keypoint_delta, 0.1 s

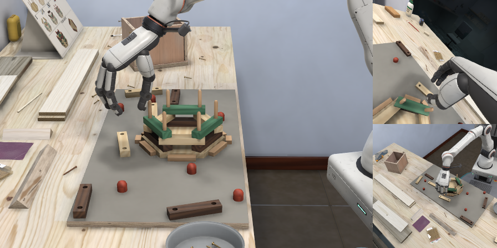R -148 601 1434, 1 100 -1, -94 1 -34, 40, tips 22 35 177, 30 97 178, 5 97 178, -17 98 172, -39 101 155. Base. Camera 736, 0 42 91, 100 1 0

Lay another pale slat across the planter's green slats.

R483541499492501495498499508t500500500m500500500r500500500l500500500 B500500500
